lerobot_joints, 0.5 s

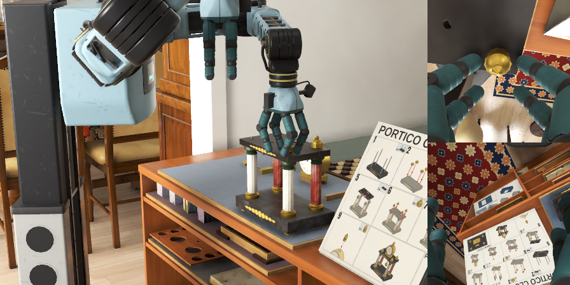R joints 129 72 -84 135 131 -110 -19, 269 -232 424, 0 0 -100, 0 100 0, 112, tips 19 -66 131, 19 66 131, -19 66 131, -19 -66 131. L joints 94 24 -98 107 -88 83 32, 397 22 209, 0 0 -100, 62 -78 0, 33, tips 18 25 131, 19 -24 132, -19 -24 131, -19 24 131. Torso joints 744. Base. Camera 276 -1463 603, -2 97 -25, 100 1 -2
{"right_j1.pos": 128.8, "right_j2.pos": 72.2, "right_j3.pos": -84.1, "right_j4.pos": 135.2, "right_j5.pos": 130.7, "right_j6.pos": -109.9, "right_j7.pos": -19.0, "right_grip.pos": 100, "right_thumb_x.pos": 18.6, "right_thumb_y.pos": -65.9, "right_thumb_z.pos": 131.1, "right_index_x.pos": 18.6, "right_index_y.pos": 65.7, "right_index_z.pos": 131.2, "right_middle_x.pos": -18.6, "right_middle_y.pos": 65.7, "right_middle_z.pos": 131.2, "right_ring_x.pos": -18.6, "right_ring_y.pos": -65.7, "right_ring_z.pos": 131.2, "left_j1.pos": 94.0, "left_j2.pos": 23.5, "left_j3.pos": -97.9, "left_j4.pos": 107.3, "left_j5.pos": -88.2, "left_j6.pos": 82.8, "left_j7.pos": 31.9, "left_grip.pos": 29, "left_thumb_x.pos": 18.0, "left_thumb_y.pos": 24.6, "left_thumb_z.pos": 131.5, "left_index_x.pos": 18.6, "left_index_y.pos": -24.3, "left_index_z.pos": 131.5, "left_middle_x.pos": -18.6, "left_middle_y.pos": -23.8, "left_middle_z.pos": 131.0, "left_ring_x.pos": -18.6, "left_ring_y.pos": 23.8, "left_ring_z.pos": 131.0, "t1.pos": 744.4, "forward.pos": 0.0, "left.pos": 0.0, "turn_left.pos": 0.0}

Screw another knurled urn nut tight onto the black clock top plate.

{"right_j1.pos": 128.8, "right_j2.pos": 72.2, "right_j3.pos": -84.1, "right_j4.pos": 135.2, "right_j5.pos": 130.7, "right_j6.pos": -109.9, "right_j7.pos": -19.0, "right_grip.pos": 100, "right_thumb_x.pos": 18.6, "right_thumb_y.pos": -65.8, "right_thumb_z.pos": 131.2, "right_index_x.pos": 18.6, "right_index_y.pos": 65.7, "right_index_z.pos": 131.2, "right_middle_x.pos": -18.6, "right_middle_y.pos": 65.7, "right_middle_z.pos": 131.2, "right_ring_x.pos": -18.6, "right_ring_y.pos": -65.7, "right_ring_z.pos": 131.2, "left_j1.pos": 93.8, "left_j2.pos": 21.2, "left_j3.pos": -97.7, "left_j4.pos": 102.1, "left_j5.pos": -88.1, "left_j6.pos": 83.1, "left_j7.pos": 97.1, "left_grip.pos": 29, "left_thumb_x.pos": 18.0, "left_thumb_y.pos": 24.5, "left_thumb_z.pos": 131.5, "left_index_x.pos": 18.6, "left_index_y.pos": -24.0, "left_index_z.pos": 131.5, "left_middle_x.pos": -18.6, "left_middle_y.pos": -23.2, "left_middle_z.pos": 131.1, "left_ring_x.pos": -18.6, "left_ring_y.pos": 23.5, "left_ring_z.pos": 131.1, "t1.pos": 744.5, "forward.pos": 0.0, "left.pos": 0.0, "turn_left.pos": 0.0}
